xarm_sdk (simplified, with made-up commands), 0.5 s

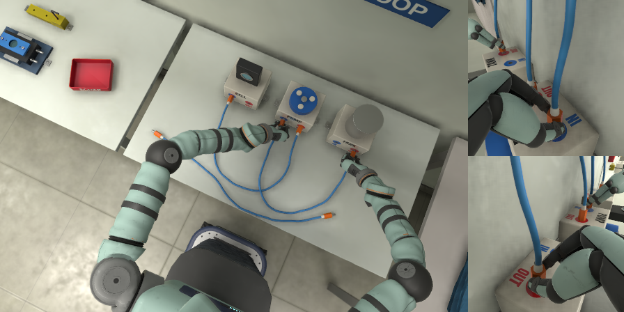R 653 -236 50, 72 -10 -69, 0 99 -14, 3, tips 14 29 104, 13 51 105, 6 38 53. L 657 30 49, 76 8 -64, 1 99 14, 4, tips 14 -28 104, 14 -51 105, 6 -38 53. Base. Camera 287 47 1214, 17 7 -98, 41 -91 0
right.set_servo_cartesian([653.0, -236.1, 50.0, -168.7, 45.6, -172.0])
right.set_gripper_position(34)
right.move_thumb(13.6, 28.9, 103.7)
right.move_index(13.1, 51.4, 105.3)
right.move_middle(5.7, 38.0, 52.5)
left.set_servo_cartesian([657.2, 29.9, 48.8, 167.9, 48.8, 170.3])
left.set_gripper_position(41)
left.move_thumb(14.0, -28.0, 103.9)
left.move_index(14.4, -50.8, 105.4)
left.move_middle(5.6, -38.2, 52.7)
base.move(0.0, 0.0, 0.0)

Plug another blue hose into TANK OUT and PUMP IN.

right.set_servo_cartesian([657.8, -238.3, 49.3, -168.6, 45.6, -172.0])
right.set_gripper_position(0)
right.move_thumb(16.5, 57.4, 89.3)
right.move_index(18.9, 22.9, 90.8)
left.set_servo_cartesian([662.1, 32.0, 48.1, 167.8, 48.8, 170.3])
left.set_gripper_position(0)
left.move_thumb(16.7, -57.1, 89.4)
left.move_index(18.9, -21.9, 89.7)
left.move_middle(5.6, -37.4, 53.3)
base.move(-0.2, 0.0, 0.0)
